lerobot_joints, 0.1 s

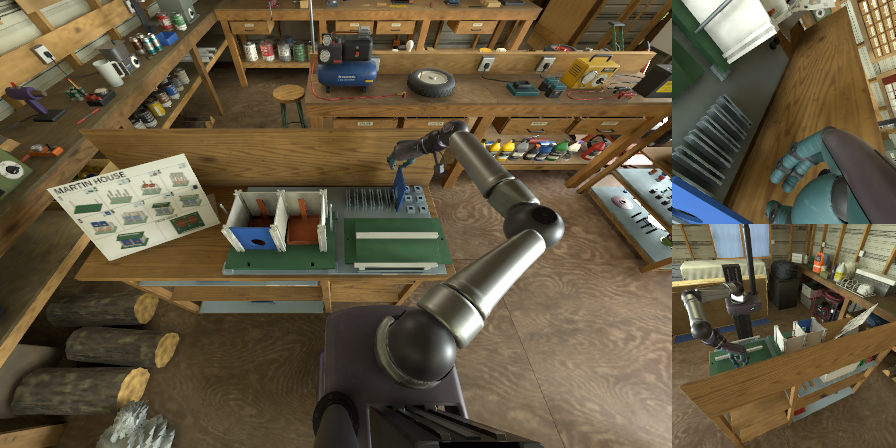R joints 51 81 85 63 -44 62 -91, 696 -91 205, 38 0 -93, 9 100 4, 15, tips 15 31 124, 24 62 125, 6 61 125, -10 40 66, -21 39 60. Torso joints 795. Base. Head 0 56. Camera 14 152 809, 56 0 -83, 0 -100 0
{"j1.pos": 51.4, "j2.pos": 81.3, "j3.pos": 84.6, "j4.pos": 62.6, "j5.pos": -43.6, "j6.pos": 62.0, "j7.pos": -90.8, "grip.pos": 16, "thumb_x.pos": 15.2, "thumb_y.pos": 31.5, "thumb_z.pos": 124.2, "index_x.pos": 24.1, "index_y.pos": 62.2, "index_z.pos": 125.2, "middle_x.pos": 6.1, "middle_y.pos": 61.5, "middle_z.pos": 125.3, "ring_x.pos": -9.8, "ring_y.pos": 40.0, "ring_z.pos": 65.6, "little_x.pos": -21.4, "little_y.pos": 38.6, "little_z.pos": 59.7, "t1.pos": 795.4, "forward.pos": 0.0, "left.pos": 0.0, "turn_left.pos": 0.0, "pan.pos": 0.0, "tilt.pos": 56.0}

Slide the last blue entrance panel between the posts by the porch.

{"j1.pos": 49.7, "j2.pos": 86.5, "j3.pos": 86.7, "j4.pos": 54.1, "j5.pos": -43.5, "j6.pos": 67.9, "j7.pos": -103.7, "grip.pos": 16, "thumb_x.pos": 15.2, "thumb_y.pos": 31.3, "thumb_z.pos": 124.2, "index_x.pos": 24.1, "index_y.pos": 62.5, "index_z.pos": 125.2, "middle_x.pos": 6.2, "middle_y.pos": 61.5, "middle_z.pos": 125.3, "ring_x.pos": -9.8, "ring_y.pos": 40.1, "ring_z.pos": 65.4, "little_x.pos": -21.2, "little_y.pos": 38.6, "little_z.pos": 59.6, "t1.pos": 795.4, "forward.pos": -0.1, "left.pos": -0.1, "turn_left.pos": 0.0, "pan.pos": 0.0, "tilt.pos": 56.0}
